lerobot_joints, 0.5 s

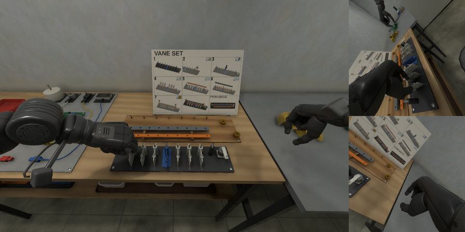R joints 146 86 -112 129 -99 80 -135, 416 -343 965, 0 -1 -100, 100 -1 0, 12, tips 15 27 124, 15 66 126, 6 43 74, -10 40 66, -21 39 59. L joints 104 68 -86 131 98 -51 -23, 403 147 902, 25 -4 -97, -15 99 -8, 8, tips 14 -30 124, 15 -63 125, 6 -43 75, -10 -40 66, -21 -39 60. Torso joints 176. Base. Head 0 32. Camera 168 -1 1264, 74 0 -67, 0 -100 0
{"right_j1.pos": 145.7, "right_j2.pos": 85.7, "right_j3.pos": -112.2, "right_j4.pos": 129.4, "right_j5.pos": -98.7, "right_j6.pos": 79.8, "right_j7.pos": -135.2, "right_grip.pos": 13, "right_thumb_x.pos": 15.3, "right_thumb_y.pos": 27.3, "right_thumb_z.pos": 124.5, "right_index_x.pos": 15.1, "right_index_y.pos": 66.3, "right_index_z.pos": 125.6, "right_middle_x.pos": 6.2, "right_middle_y.pos": 43.2, "right_middle_z.pos": 73.6, "right_ring_x.pos": -10.1, "right_ring_y.pos": 40.2, "right_ring_z.pos": 66.1, "right_little_x.pos": -21.2, "right_little_y.pos": 39.3, "right_little_z.pos": 59.3, "left_j1.pos": 103.9, "left_j2.pos": 68.4, "left_j3.pos": -85.8, "left_j4.pos": 131.2, "left_j5.pos": 97.8, "left_j6.pos": -51.3, "left_j7.pos": -22.7, "left_grip.pos": 8, "left_thumb_x.pos": 14.5, "left_thumb_y.pos": -30.2, "left_thumb_z.pos": 124.3, "left_index_x.pos": 15.2, "left_index_y.pos": -63.1, "left_index_z.pos": 124.9, "left_middle_x.pos": 6.3, "left_middle_y.pos": -43.4, "left_middle_z.pos": 74.5, "left_ring_x.pos": -9.8, "left_ring_y.pos": -39.9, "left_ring_z.pos": 66.1, "left_little_x.pos": -21.0, "left_little_y.pos": -38.7, "left_little_z.pos": 59.9, "t1.pos": 176.2, "forward.pos": 0.0, "left.pos": 0.0, "turn_left.pos": 0.0, "pan.pos": 0.0, "tilt.pos": 32.1}

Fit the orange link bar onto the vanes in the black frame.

{"right_j1.pos": 137.7, "right_j2.pos": 63.2, "right_j3.pos": -114.5, "right_j4.pos": 128.3, "right_j5.pos": -105.3, "right_j6.pos": 71.9, "right_j7.pos": -112.1, "right_grip.pos": 10, "right_thumb_x.pos": 14.8, "right_thumb_y.pos": 28.7, "right_thumb_z.pos": 124.4, "right_index_x.pos": 14.7, "right_index_y.pos": 65.2, "right_index_z.pos": 125.4, "right_middle_x.pos": 6.3, "right_middle_y.pos": 43.1, "right_middle_z.pos": 74.7, "right_ring_x.pos": -9.9, "right_ring_y.pos": 40.1, "right_ring_z.pos": 66.4, "right_little_x.pos": -21.4, "right_little_y.pos": 39.3, "right_little_z.pos": 59.4, "left_j1.pos": 108.0, "left_j2.pos": 62.9, "left_j3.pos": -88.3, "left_j4.pos": 129.1, "left_j5.pos": 75.9, "left_j6.pos": -57.4, "left_j7.pos": 23.8, "left_grip.pos": 10, "left_thumb_x.pos": 14.6, "left_thumb_y.pos": -29.6, "left_thumb_z.pos": 124.3, "left_index_x.pos": 14.8, "left_index_y.pos": -64.2, "left_index_z.pos": 124.9, "left_middle_x.pos": 6.3, "left_middle_y.pos": -43.2, "left_middle_z.pos": 74.5, "left_ring_x.pos": -9.8, "left_ring_y.pos": -40.2, "left_ring_z.pos": 65.5, "left_little_x.pos": -20.7, "left_little_y.pos": -38.6, "left_little_z.pos": 60.0, "t1.pos": 177.2, "forward.pos": -0.2, "left.pos": 0.2, "turn_left.pos": 0.0, "pan.pos": 0.0, "tilt.pos": 32.0}
